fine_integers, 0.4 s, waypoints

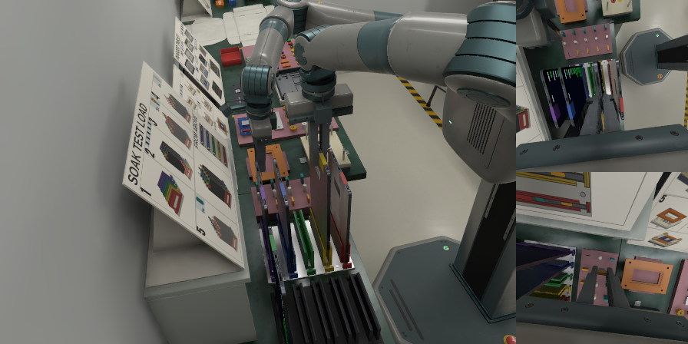R 619 -171 153, 8 0 -100, -6 -100 0, 20. L 510 27 301, 0 0 -100, -100 6 0, 7. Camera 720 712 893, -8 -75 -65, -97 20 -11
61918,-17125,15295,31363,-918,1303,1983,50971,2728,30070,-21575,22800,-15,744

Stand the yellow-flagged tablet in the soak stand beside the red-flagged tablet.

61916,-17109,15295,31359,-920,1318,41,50932,2759,23900,-21573,22806,24,44
